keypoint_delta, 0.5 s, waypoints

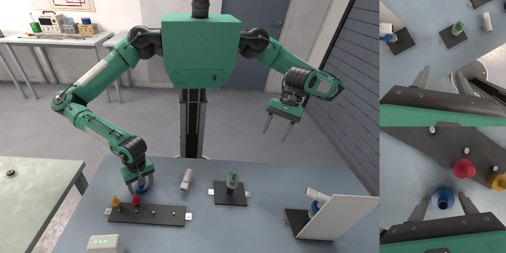R -179 659 444, 0 100 -1, -83 0 -56, 72. L 322 444 527, -23 94 -26, -75 0 66, 60. Camera 676, 1 62 79, 100 -2 0

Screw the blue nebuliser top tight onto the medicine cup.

R500500500478500485523500515 L500500500
